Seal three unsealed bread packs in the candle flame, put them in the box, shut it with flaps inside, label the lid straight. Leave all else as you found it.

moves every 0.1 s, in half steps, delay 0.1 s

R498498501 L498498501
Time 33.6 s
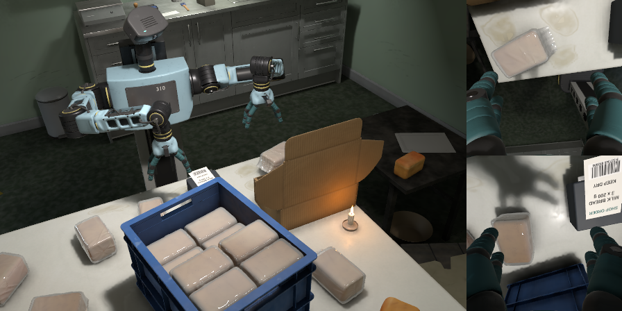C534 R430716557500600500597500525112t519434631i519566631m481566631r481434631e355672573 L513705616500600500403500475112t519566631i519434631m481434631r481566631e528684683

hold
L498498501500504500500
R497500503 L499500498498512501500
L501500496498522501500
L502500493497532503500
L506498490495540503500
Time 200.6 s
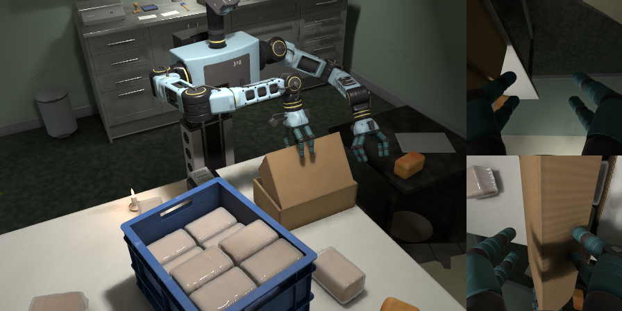C534 R541702559513594469461534586070t518457631i519543631m481543631r481457631e461651552 L610726573518582445595501533070t519543631i519457631m481457631r481543631e588690683

Ri500498500 L502534361549488512500
L466526389532492504500
L433520419
L416518440
R495510503 L421514461
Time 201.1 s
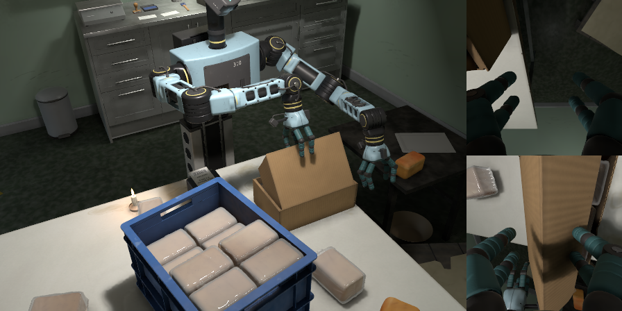C534 R541702559513594469462534586070t518457631i519543631m481543631r481457631e461651552 L607733550513594469593500538070t519543631i519457631m481457631r481543631e580690642

R490526509i500498500m500499500 L434512485
R485542514498502499500 L457506501
R484550519e495518495
R485554521i500499500e497518497
R487554520e502518499 Li500499500
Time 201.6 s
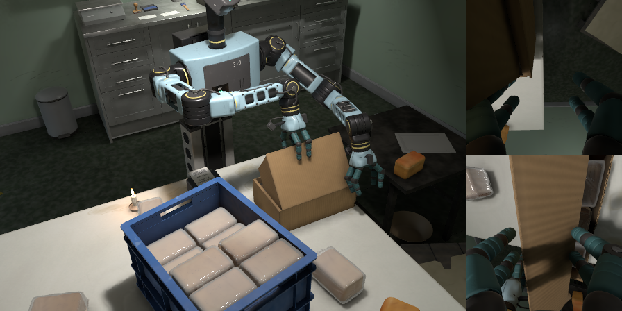C534 R539708562514594468462535586069t518457631i519542631m481542631r481457631e460653552 L597735547515594469592498539069t519543631i519458631m481457631r481543631e577692639

R487556520498500499500i500500499
R487556520i500501500
R487556520493500496500 Li500498500
R487558520486500493500t500502500m500499500r500502500
R487558520479500491500i500498500
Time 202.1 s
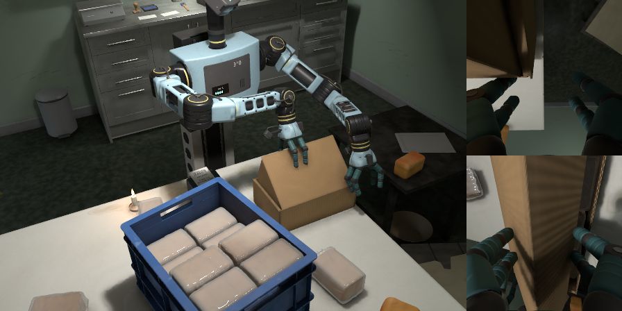C534 R537718565515593465463538585073t518455631i519544631m481544631r481455631e460657551 L596735547515594469592498539069t519543631i519458631m481457631r481543631e577693639

R487560520472500489500t500504500i500493500m500494500r500506500 Li500498500
R490550517477502490500t500507500i500488500m500489500r500510500 Li500497500
hold
Ri500491500
R497506503498500499500t500504500i500496500m500496500r500507500
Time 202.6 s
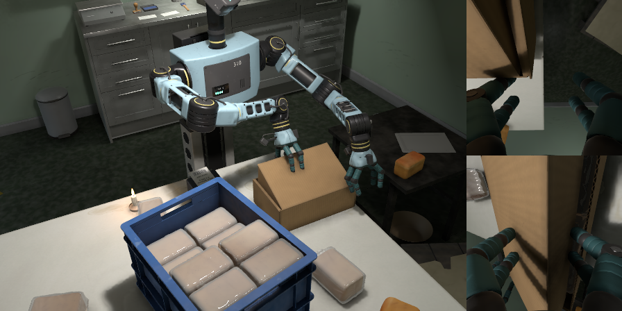C534 R536727568520585452466552578066t518457631i519539631m481540631r481457631e463661553 L597735547515594469592499539070t519543631i519457631m481457631r481543631e577693639

Rt500503500i500499500m500499500r500505500
Rt500502500i500501500m500501500r500503500
Rt500501500i500501500m500501500r500502500
Rm500501500r500501500
R498500499t500500501i500500501
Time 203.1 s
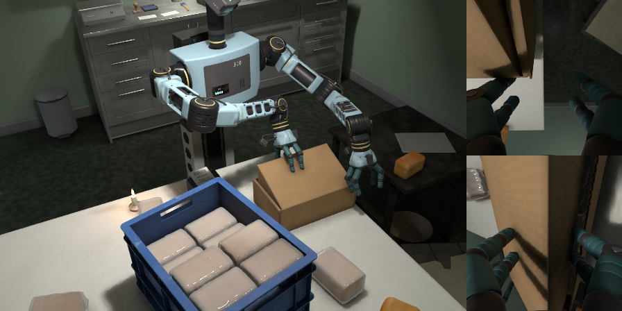C534 R536727569521585451466553578069t518457631i519541631m481542631r481457631e463661553 L597735547515594469592498539070t519543631i519457631m481457631r481543631e577693639

Li500498499
Rr500501500
R498498499509500504500
R494496500523500510500t500505499i500496499m500495500r500506500
R492496502537500515500t500506499i500493499m500492500r500509500
R490496503546500519500t500506500i500491499 Li500499500
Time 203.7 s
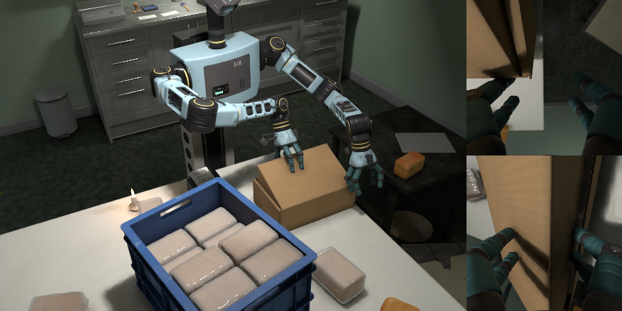C534 R535727569518588457465547581070t518456631i519542631m481542631r481456631e463661553 L597735547515594469592498539071t519543631i519456630m481457631r481543631e577693639

R491498505549500520500i500494500m500494500
R493502504551500520500t500502501i500498500m500498500r500505501
R493508504551500520500t500501500i500500501m500501500r500502501 L496498501i500500501
R495514503551500520500t501500500i500502500r500501501
R495522503549500520500t500502500r500503500
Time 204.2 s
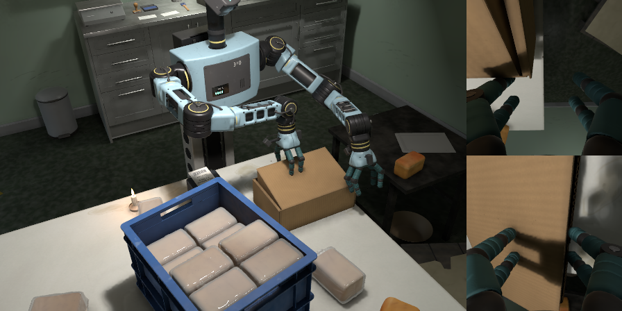C534 R534727570506599487460514591065t518457631i519538631m481539631r481457631e460664551 L596735547515594469592498539071t519543631i519456631m481457631r481543631e577693639

R497534503549502520500i500502500r500503500
R496538501540502516500t500503500m500501500
Rr500503501
R495530503519500507500i500501500m500501500r500503501
hold
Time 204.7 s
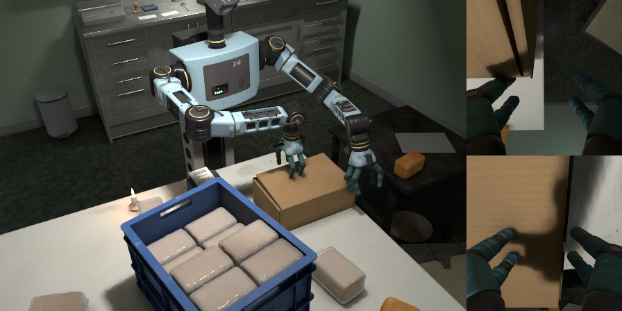C534 R534729571497600509460491591068t518456630i519540631m481540631r481456630e461668552 L596735547515594469592498539070t519543631i519457631m481457631r481543631e577692639

Rt500501501i500501500m500501500
Rt500499501i500503500m500503500r500501501 Li500501500
hold
Rt500499500m500502500
Rr500502500
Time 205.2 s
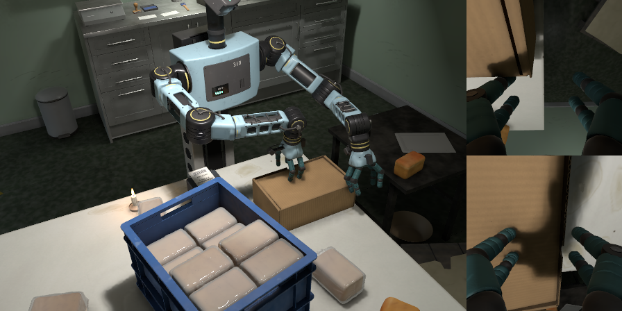C534 R533731571495599513461486591070t518457631i519543631m481543631r481455631e461670553 L596735547515594469592498539070t519543631i519457631m481457631r481543631e577693639

R498478501e502488499 L507484494501498502500
R496440501t500501500i500499500m500499500e501468496 L521462486499498502500
R491420506488498495500t500512500i500489500m500488500r500512500 L535428491
R481426513469496485500r500512500 L541396506499498502500
R469456525450494474500t500512500i500489500m500488500r500512500 L538380525500506500500
R461484531435492466500t500512500i500488500m500488500r500512500 L527380538504516499500
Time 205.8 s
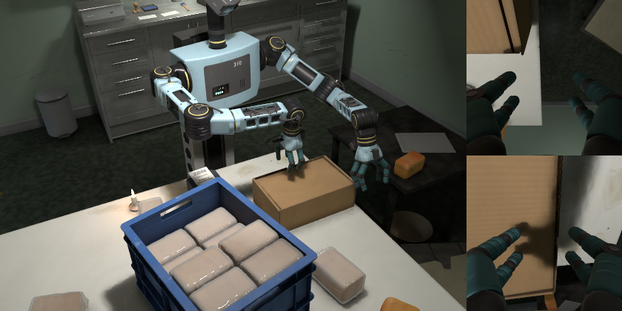C534 R533722572497600508460492591054t518466631i519536632m481535631r481464631e459664551 L601727545514594469592500539070t519543631i519457631m481457631r481543631e578688637

R455504535426490462500t500512500i500488500m500488500r500512500 L507400548510536497500
R454514537421488459500t500506499i500490498m500490498r500510498 L485422554517558495500
R454518537421488459500t500516494i500474490m500474490r500526490 L468442558521576494500
R454518537421488459500t500505499i500492498m500493498r500507498 L458454561525584493500
R454520537423488459500t500511497i500485495m500485495r500514495 L452458560525588493500
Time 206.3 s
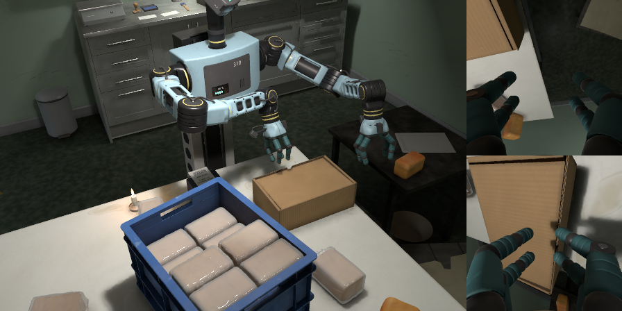C534 R526721576520592465458540582027t518479631i519522631m481520630r481479630e456658549 L603709553509595471598497520070t519543631i519457631m481457631r481543631e583681640

R454520537422488457500t500493503i500510504m500511504r500490504 L452458560527590493500e516470512
R463514531436490463500r500490504 L450458561528590495500e521454515
R477508521458494476500 L450458561528590495500e526436518
Rr500495502 L450460561528590495500e525430522
R495500503i500502501m500502501 L448460561528590495500e522424519
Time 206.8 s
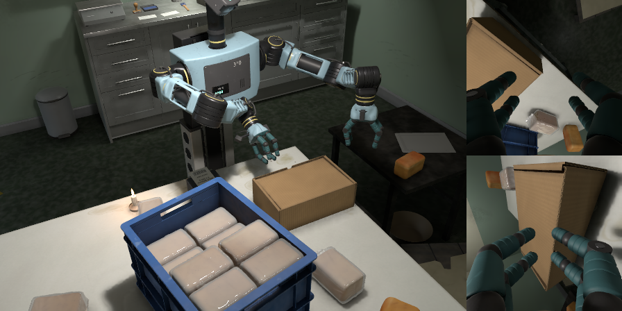C534 R518724582546553429472585545022t518481631i519518630m481518630r481482630e470660558 L593700566501599486589493456070t519543631i519457631m481457631r481543631e588674644

L458468551522574496500e515442519
L472480534e509462510
L486490518508522500500
hold
hold
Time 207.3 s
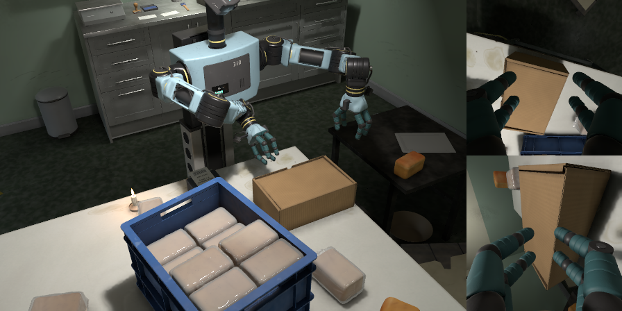C534 R518724582547550427473586542025t518480631i519520631m481520631r481480631e471660559 L586694575501600499562499421070t519543631i519457631m481457631r481543631e591664648

hold
hold
B497498499
B490492497
B481485495
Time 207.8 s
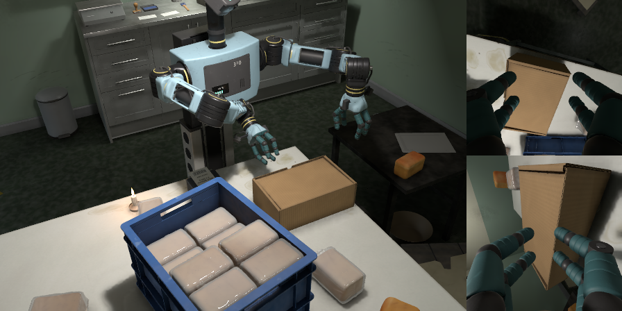C534 R518724582546550427473586543025t518480631i519520631m481520631r481480631e471660559 L586694575500600500561500421070t519543631i519457631m481457631r481543631e590664648

B471477492
B462470489
B455465487
B451461486
B448459485
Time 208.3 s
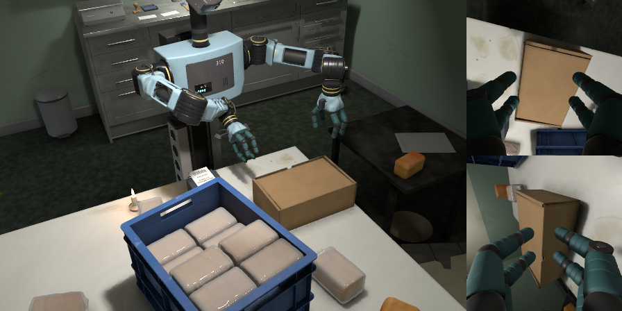C534 R496724588544550426474586543025t518480631i519520631m481520631r481480631e449660566 L564694579500600500558500419070t519543631i519457631m481457631r481543631e571664651

B447458485
B447459485
B451462486
B456466487
B463471489
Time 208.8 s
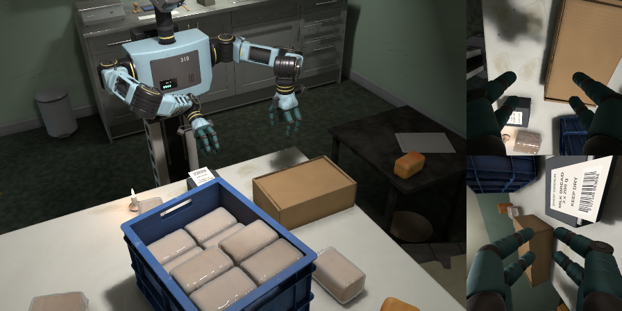C534 R464724598540550424476586544025t518480631i519520631m481520631r481480631e412660580 L531694585500600500554500416070t519543631i519457631m481457631r481543631e539664658

B471477492
B481485495
B491493498
hold
hold
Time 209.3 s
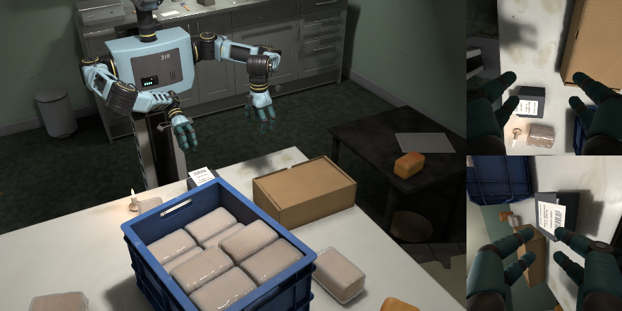C534 R443724605538550422478586545025t518480631i519520631m481520631r481480631e394660587 L510694590501600500552500415070t519543631i519457631m481457631r481543631e523664661

hold
hold
hold
hold
hold
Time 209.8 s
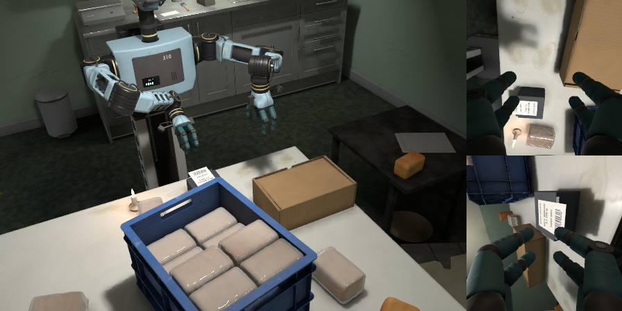C534 R444724605538550422478586545025t518480631i519520631m481520631r481480631e395660587 L511694590500600500552500415070t519543631i519457631m481457631r481543631e523664662

hold
R501532489483500492500
R505562480467500484500
R509588471455500477500
R510592468450498476500
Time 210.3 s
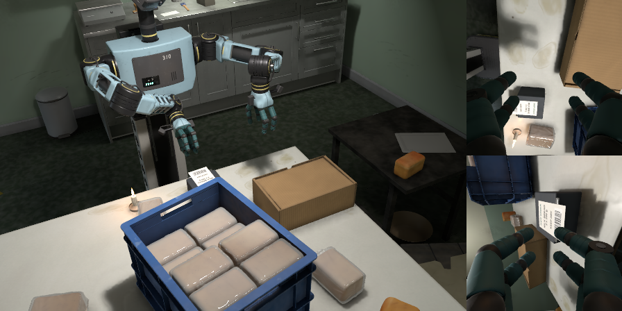C534 R444728603539544419480590540025t518480631i519520631m481520631r481480631e397663589 L511694590500600500552500415070t519543631i519457631m481457631r481543631e523664662

R512574466461498479500e523580539
R514552465474498486500e498564517
R515532463e478544496
R515520463t500505500i500495500m500495500r500505500e471530485
R509512473e476518486
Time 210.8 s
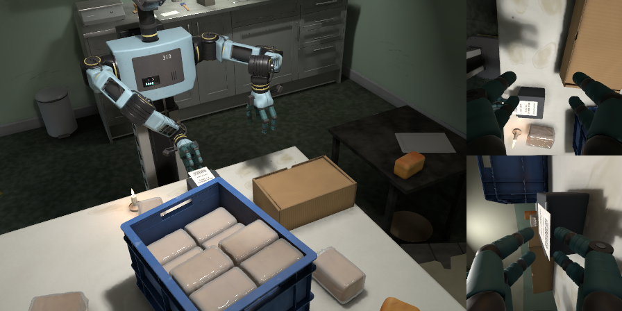C534 R447741597543519412492598517025t518480631i519520631m481520631r481480631e402677596 L511694590500600500552500415070t519543631i519457631m481457631r481543631e523664662

R504506484t500505500i500495500m500495500r500505500
Rt500505500i500495500m500495500r500505500
Rt500505500i500495500m500495500r500505500
Rt500505500i500495500m500495500r500505500
R498498501t500505500i500495500m500495500r500505500
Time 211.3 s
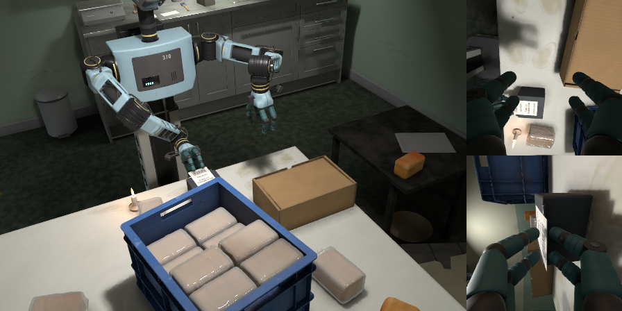C534 R449743593543518412492598516011t518487631i519514631m481514631r481486631e399680594 L511694590500600500552500415070t519543631i519457631m481457631r481543631e523664662

Rt500505500i500495500m500495500r500505500
Rt500505500i500495500m500495500r500505500
Rt500501500i500499500m500499500r500501500
Rt500504498i500493497m500494497r500506497
Rt500507496i500487494m500488494r500512494
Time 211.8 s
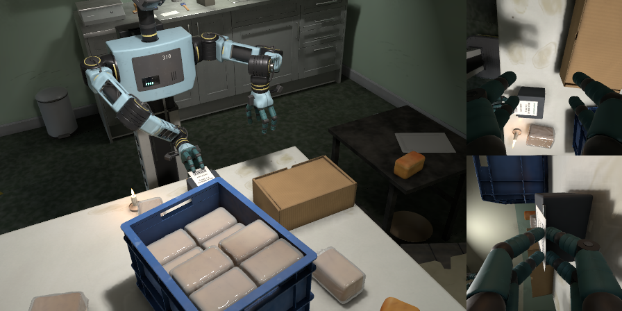C534 R449743593544518412492598516000t518493631i519508632m481508631r481493631e398680594 L511694590500600500552500415070t519543631i519457631m481457631r481543631e523664662

Rt500510495i500484491m500485492r500515492
Ri500485492
hold
Ri500486493
hold
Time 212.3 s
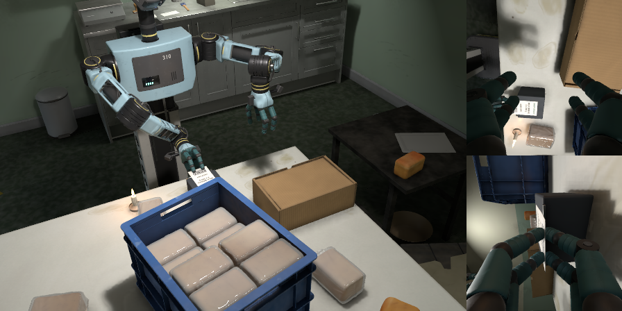C534 R449743592544518412492598516000t518494630i519506631m481506630r481494630e398679594 L511694590500600500552500415070t519543631i519457631m481457631r481543631e523664662

hold
R497490503 L531498525500486500500e516484529
R495480503e489496489 L567498548500472500500e529472561
R495466505505500503500e477488477 L598498571500460500500e536472581
R494454508512500505500e471476470 L603498576500458500500
R492442510517500508500 L576498558500468500500
R492432508519500507500
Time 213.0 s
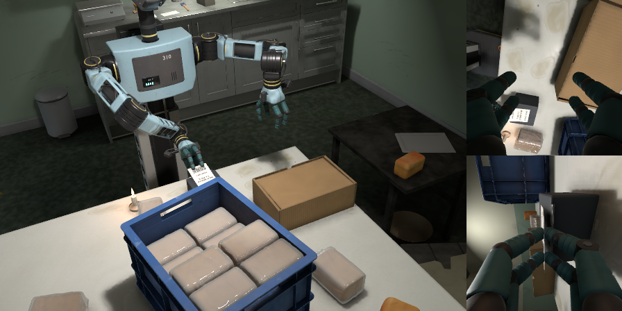C534 R449739593543521412491598518000t518494630i519506631m481506630r481494630e396678591 L523694599500600500566500425070t519543631i519457631m481457631r481543631e528660673

R492422510519500507500e477436469
R490412511517500508500e481428474
R495400512517500508500
R507392511515500508500 L499498502
R544406501512496505500
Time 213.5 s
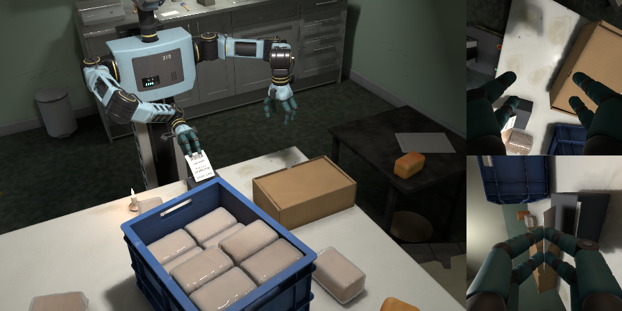C534 R448724595542535416485594531000t518494630i519506631m481506630r481494630e391666585 L529694603500600500572500430070t519543631i519457631m481457631r481543631e529660677

R586430487507494504500
R626456475502490501500
R651472468500490500500
R664480464499488498500e552508534
R659484466499488498500
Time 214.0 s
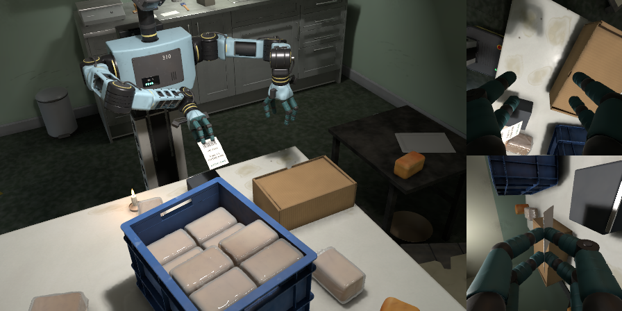C534 R465711593543541419480591535000t518494630i519506631m481506630r481494630e393658586 L529694603500600500571500430070t519543631i519457631m481457631r481543631e529660677

R616488475
R564492485499492498500
hold
hold
hold
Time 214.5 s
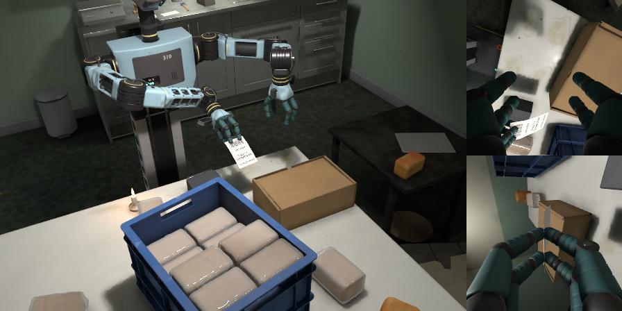C534 R486709588547540422479592534000t518494630i519506631m481506630r481494630e401660592 L529694603500600500571500430070t519543631i519457631m481457631r481543631e529660677

hold
hold
hold
B501502499
B506510497
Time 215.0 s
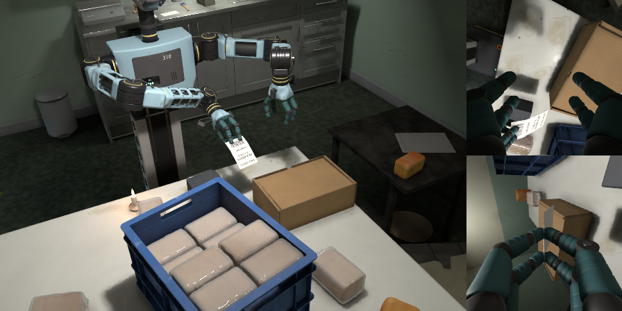C534 R486709588548540422479592534000t518494630i519506631m481506630r481494630e400660591 L529694603500600500571500430070t519543631i519457631m481457631r481543631e529660677

B512521494
R504502501 B519532490
B525541487
B529548485
B532553483
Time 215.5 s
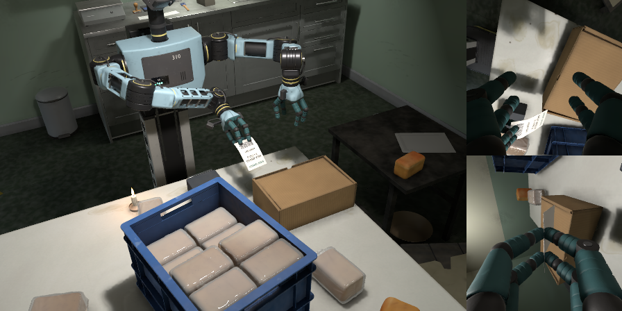C534 R497709585546540421480592535000t518494630i519506631m481506630r481494630e412660590 L540694598500600500570500428070t519543631i519457631m481457631r481543631e543660671

B534556482
B535558482
B534556483
B532552484
B528546485
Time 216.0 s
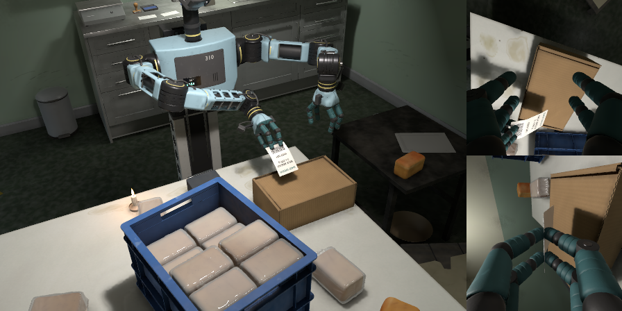C534 R525709575541540418482592536000t518494630i519506631m481506630r481494630e439660586 L569695585500600500565500424070t519543631i519457631m481457631r481543631e575660659

B523539488
B517529491
B511518494
hold
hold
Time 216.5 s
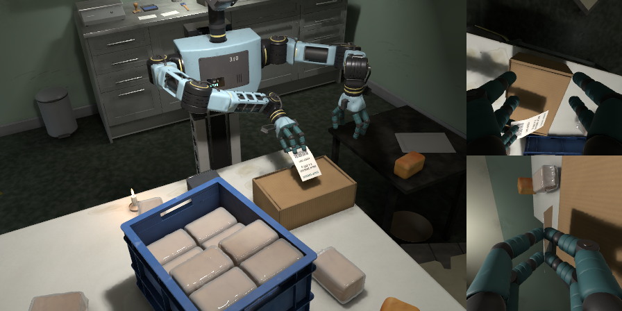C534 R542709568538540416483592537000t518494630i519506631m481506630r481494630e456659582 L586695576500600500562500421070t519543631i519457631m481457631r481543631e595660650

hold
Rt500509495m500488494
hold
hold
hold
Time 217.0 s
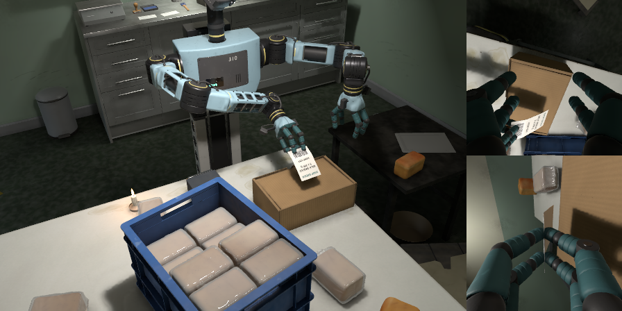C534 R541709567538540416484592536000t518494630i519506630m481506630r481494630e456660582 L585694576500600500562500421070t519543631i519457631m481457631r481543631e595660649

hold
R494502502 L493500498
R496530499 L486512473495502495500
R496560499502502499500 L477528444490502492500
R496572499 L466538420485504490500
